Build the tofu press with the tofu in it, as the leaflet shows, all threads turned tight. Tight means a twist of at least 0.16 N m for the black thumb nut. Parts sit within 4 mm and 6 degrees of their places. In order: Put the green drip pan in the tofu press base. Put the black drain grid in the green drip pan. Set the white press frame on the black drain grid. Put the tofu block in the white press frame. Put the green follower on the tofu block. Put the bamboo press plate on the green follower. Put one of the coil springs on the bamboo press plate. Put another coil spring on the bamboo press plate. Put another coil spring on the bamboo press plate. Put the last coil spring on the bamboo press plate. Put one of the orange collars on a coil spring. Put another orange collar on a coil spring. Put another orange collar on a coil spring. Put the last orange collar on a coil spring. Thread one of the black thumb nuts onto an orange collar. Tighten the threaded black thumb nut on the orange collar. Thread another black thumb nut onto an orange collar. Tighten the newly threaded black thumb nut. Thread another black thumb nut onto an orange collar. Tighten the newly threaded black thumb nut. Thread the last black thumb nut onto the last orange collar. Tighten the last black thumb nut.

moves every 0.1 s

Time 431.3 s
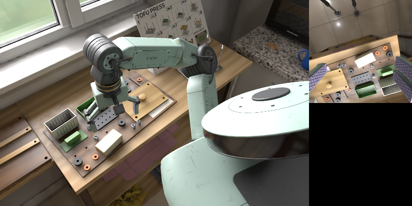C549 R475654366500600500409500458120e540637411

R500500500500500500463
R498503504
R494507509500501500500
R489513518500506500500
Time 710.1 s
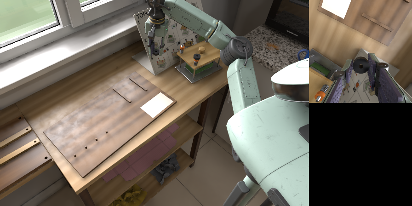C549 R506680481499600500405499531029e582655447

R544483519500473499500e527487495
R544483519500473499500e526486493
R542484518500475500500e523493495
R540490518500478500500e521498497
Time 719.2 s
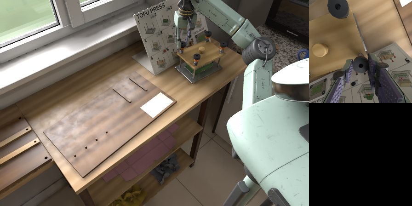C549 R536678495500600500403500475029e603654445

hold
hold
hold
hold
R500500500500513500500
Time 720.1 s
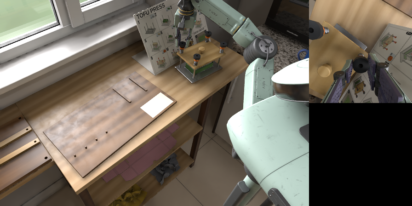C549 R536678495500600500408500540029e603652444

R499500500500551500500
R499500500500552500500
R499500500500551500500
R499500501500553500500
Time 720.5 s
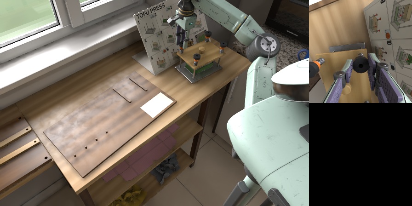C549 R536678494500600500464500593029e603647442

R499500501500552500500
R499500501500551500500
R499500501500551500500
R499500501500551500500e499495498
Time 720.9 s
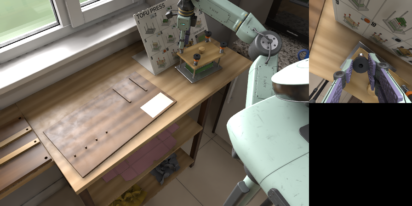C549 R536678494500600500541500591029e603644440

R499500502500551500500e499500500
R499500502500552500500
R500500502501552500500e500501501
R500500502501551500500
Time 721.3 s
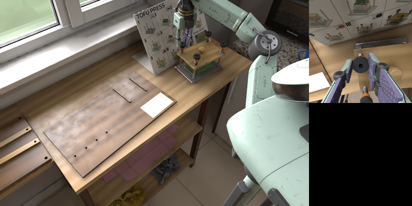C549 R536678494500600499593500536029e603643440

R500500502500551500500e500498499
R500500502501552500500e501503501
R501500502501549500500
R501500502500538500500
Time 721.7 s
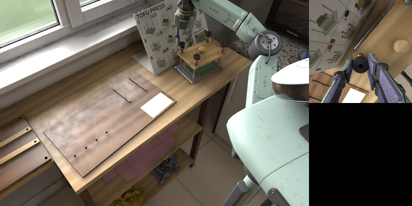C549 R536678494499600500593500464029e603643440

R501500501500525499500
R501500501500518499500e499503502
R501500501500517500500e501508505
R501500501500517499500
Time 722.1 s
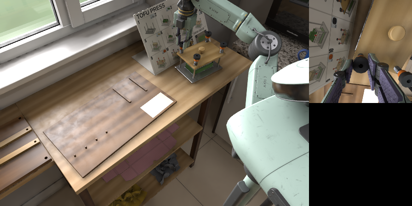C549 R536678494499600499579500439029e603644440

R501500501500519499500
R501500501500532500500
R501500501500543499500e500502500
R501500501500541499500
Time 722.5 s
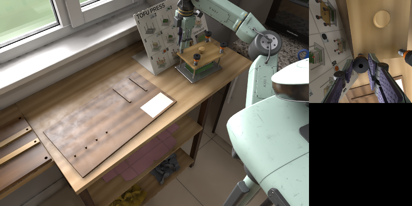C549 R536678495500600500539500408029e603643440

R501500501500534500510
R501500500500519499509
hold
R500499500
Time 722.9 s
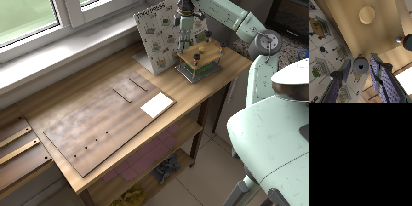C549 R536678495500600500516500401038e603642440

R500500500500498500500
R500500500500487500500e501506503
R500500500500473500500
R500500500500461500500
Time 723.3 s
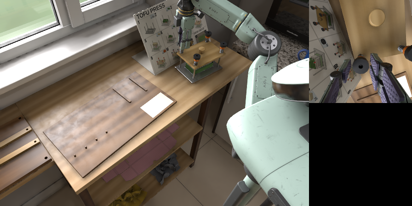C549 R536678495500600500543500410038e603644441

R500500500500453500500
R500500500500449500500
R499501500500450500500
R500501500500449500500
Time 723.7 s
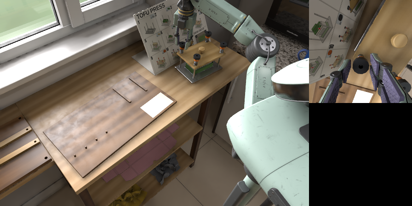C549 R536679495500600500593500464038e603648443

R500500500500449500500
R500500500500448500500
R500500500500448500500
R500500500500449500500
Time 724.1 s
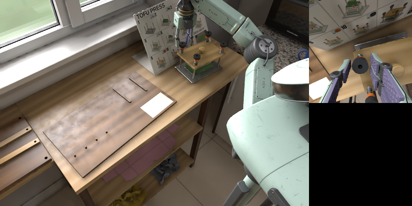C549 R536678495500600500595500532038e603651444

R500500500500449500500
R500500500500448500500
R500500500499449500500
R500500500500449500500e499498500
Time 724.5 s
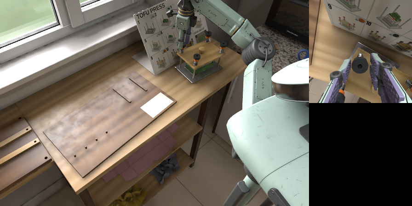C549 R536678495500600500535501593038e602654446

R500500500500448500500
R500500500500448500500
R499500500500449500500e499502501
R500500500500448500500e501494497
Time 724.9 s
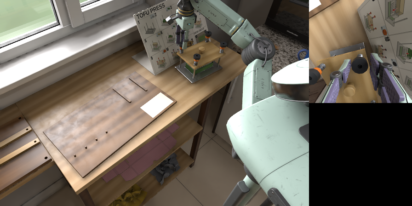C549 R536678495500600500458500591038e602654446

R501500500500448500500
R500500500500449500500
R499501500500449500500
R500500500500449500500e501495498
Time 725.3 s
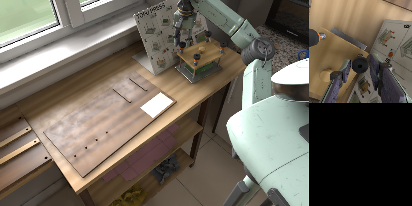C549 R536679495500600500406500535038e602654446

R501499500500449500500
R500499500500457500500
R499501500500467500500
R500500500500482500500
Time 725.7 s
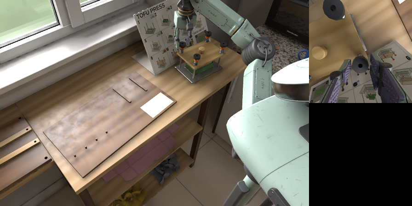C549 R536679495500600500402500478038e602654446

R501500500500494500500
R500500500500499500500
R500500500500500500485
hold
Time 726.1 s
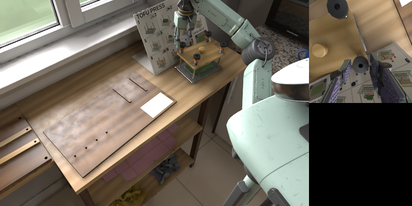C549 R536678495500600500403500476038e602654446

R500500500
hold
hold
hold
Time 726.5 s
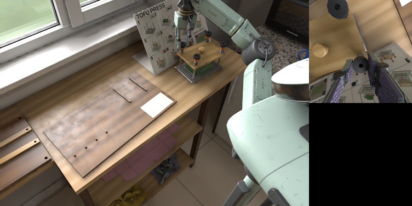C549 R536678495500600500403500476029e602654446

R500500500500500500492
hold
hold
hold
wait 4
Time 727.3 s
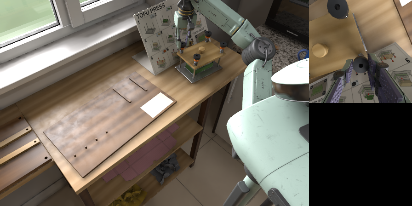C549 R536678495500600500403500476029e602654446

R500500500500513500500
R500500500500527500500
R499500500500539500500
R499500500500548500500
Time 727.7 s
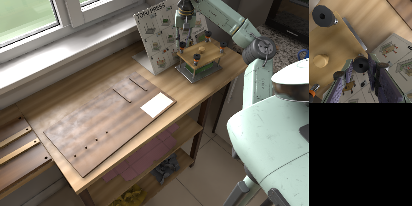C549 R536678495500600500401500512029e603653445

R499500500500552500500
R499500500500551500500
R499500500500552500500
R499500501500552500500
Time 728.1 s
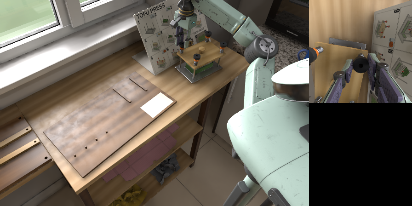C549 R536678494500600500438500579029e603650444

R499500501500552500500
R499500501500552500500
R499500501500551500500
R499500501500551500500
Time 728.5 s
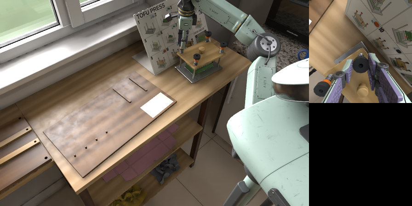C549 R536678494500600500512500599029e604646442

R499500502500552500500e498488493
R499500502500552500500e498493497
R500500502500551500500e500500500
R500500502500551500500
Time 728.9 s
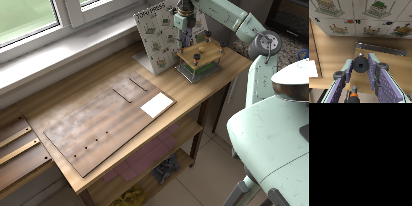C549 R536678494500600499579500562029e603644440

R500500502501552500500e500502501
R500500502501552500500
R500500502500553500500
R501500502500552500500e500501501
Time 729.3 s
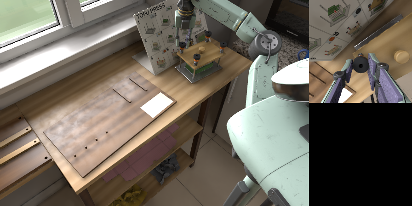C549 R536679494500600499599500487029e603643440

R501500501501552500500
R501500501501551499500e500499499
R501500501500552499500e499503502
R501500501500551500500
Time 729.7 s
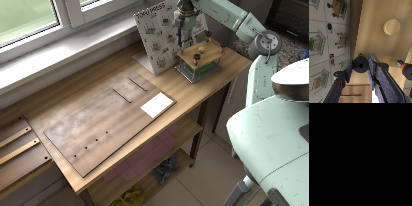C549 R536679495500600500562500421029e603643440

R501500501500544500500
R501500501500532499510e500505502
R501500500500518499509
hold
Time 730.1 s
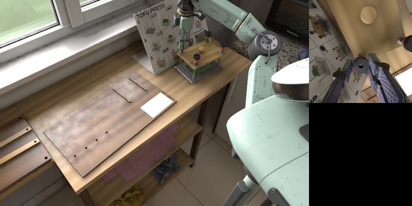C549 R536679495500600500516500401035e603644440

R500500500500501500500
R500501500500498500500
R500501500500487500500
R500500500500473500500
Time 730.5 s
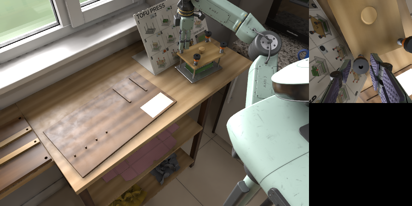C549 R536679495500600500523500403038e603644441

R499500500500461500500
R499500500500453500500
R500500500500449500500
R500500500500449500500
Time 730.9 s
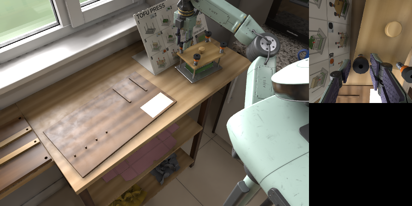C549 R536679495500600500579500438038e603648442

R500500500500448500500
R500500500500448500500
R500500500500448500500
R500500500500449500500
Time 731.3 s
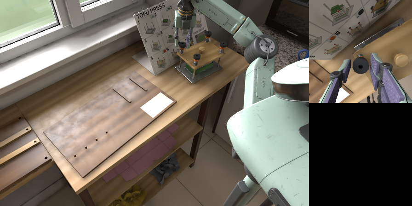C549 R536679495500600500600500503038e603651444

R500501500500449500500
R500500500500448500500e498510505
R500500500500449500500e498503502
R500500500500448500500e500496498
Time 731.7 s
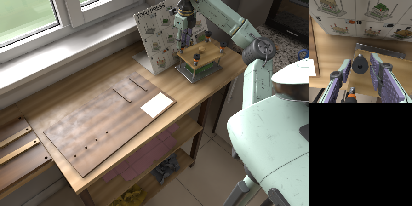C549 R536679495500600500569500573038e603654445

R500500500500448500500
R500500500500449500500
R500500500500449500500e500500500
R500500500500448500500e501495498
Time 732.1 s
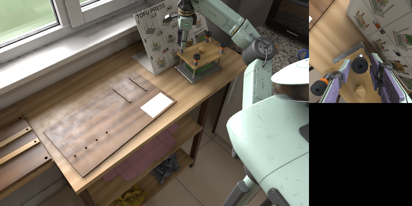C549 R536679495500600500497500600038e603654445

R500499500500449500500
R500500500500448500500
R500501500500448500500
R500500500500449500500e500496498
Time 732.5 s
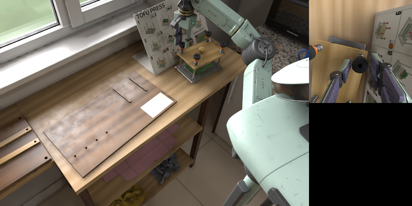C549 R536679495500600500421500561038e602655446

R500500500500448500500
R500499500500451500500
R500500500500456500500
R500500500500466500500
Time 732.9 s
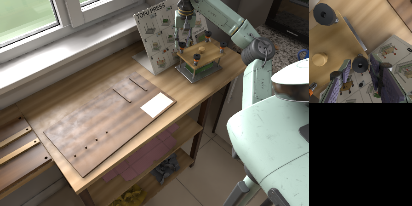C549 R536679495500600500400500492038e602655446

R500500500500482500500
hold
hold
R500500500500500500485
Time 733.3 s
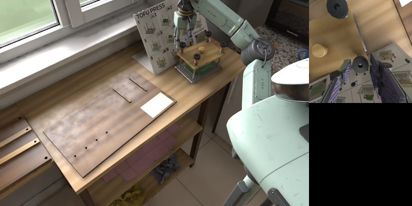C549 R536679495500600500403500476038e602655446

hold
hold
hold
hold
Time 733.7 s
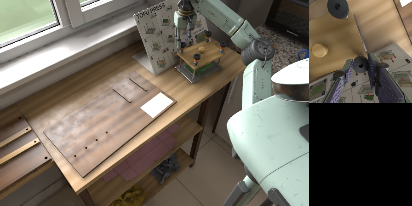C549 R536679495500600500403500476030e602655446

hold
R500500500500500500492
hold
hold
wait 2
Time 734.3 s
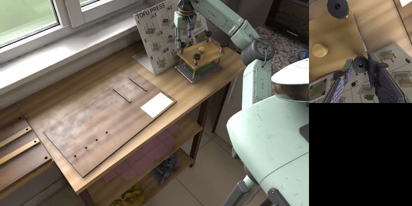C549 R536679495500600500403500476029e602655446

R500500500500513500500
R500500500500527500500
R499500500500539500500
R499500500500547500500
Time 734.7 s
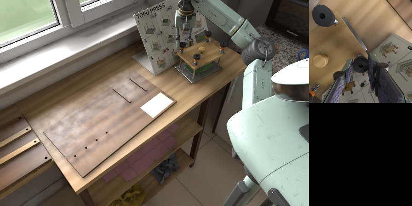C549 R536679495500600500401500511029e602654446

R499500500500550500500
R499500500500551500500
R499500500500551500500
R499500500500550500500
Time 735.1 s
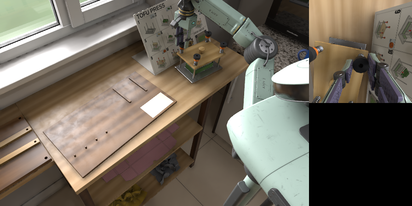C549 R536679495500600500429500571029e603651444

R499500501500551500500
R499500501500551499500
R499500501500550500500
R499500501500552500500
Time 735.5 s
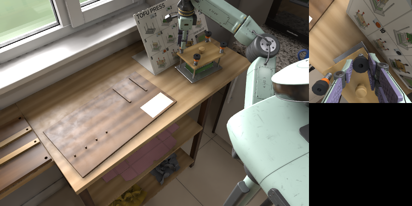C549 R536679494500600500508500600029e604648442

R499500501500551500500
R499500502500550500500
R499500502500552500500
R500500502500552500500e499496498
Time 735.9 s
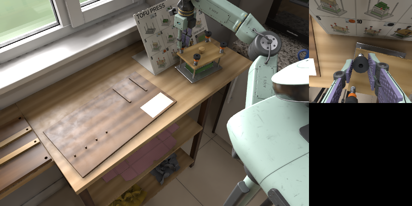C549 R536679494500600499576500565029e603644440

R500500502501550500500
R500500502501551500500e500497499
R500500502500551500500e500503502
R500500502500551500500
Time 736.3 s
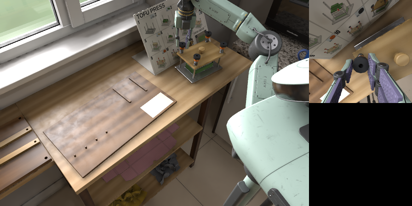C549 R536679494500600499600500494029e603644440

R501500501501550499500e500500500
R501500501501552499500e500502501
R501500501500551500500
R501500501500550500500e500501501
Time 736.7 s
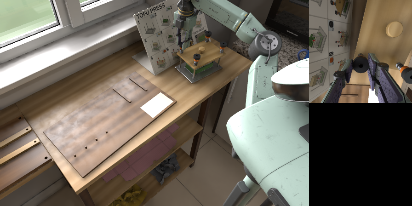C549 R536679494499600500567500426029e603643440

R501500501500550499500
R501500501500547499500
R500500500500485500500
hold
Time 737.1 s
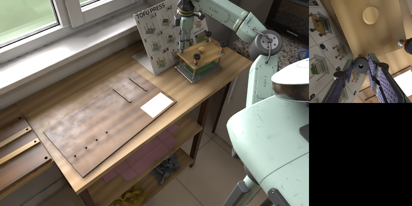C549 R536679495500600500536500407029e603643440

hold
hold
R500500500500499500504
R499500500500502500492
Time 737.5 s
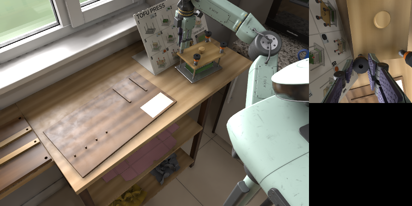C549 R536679495500600500546500411029e603644440

R499500500500509500500
R499500500500515501500
R500500500500515500500
R499500500500512500500
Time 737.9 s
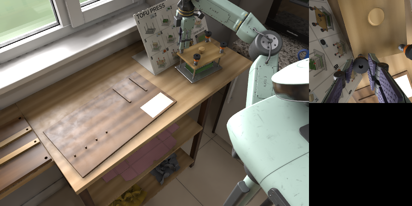C549 R536679495500600500531500405029e603643440

hold
hold
R499500500500501500510
hold
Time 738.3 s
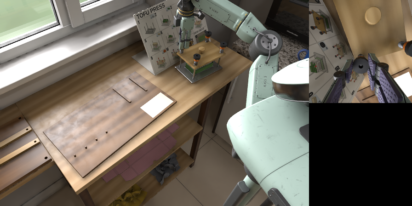C549 R536679495500600500527500404029e603643440

hold
hold
hold
R501494499
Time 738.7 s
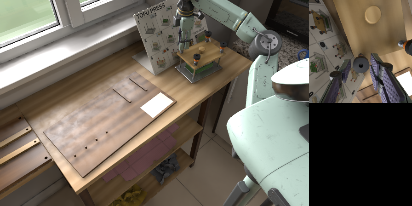C549 R536679495500600500526500404039e603643440

R501486498
R502476494
R505468488500500500521e500490493
R509468477e510489490
